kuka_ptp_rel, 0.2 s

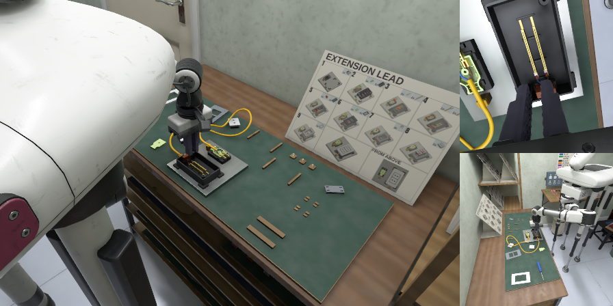R joints -66 107 88 136 -103 -81 -134, 571 -17 79, 0 2 -100, -91 43 1, 12. Torso joints 553. Base. Camera -12 -348 636, 71 26 -65, 37 -93 2

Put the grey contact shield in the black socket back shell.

PTP_REL {A1 5.55, A2 -0.53, A3 -0.19, A4 -1.42, A5 0.26, A6 -0.88, A7 7.00}
GRIP(38.0)
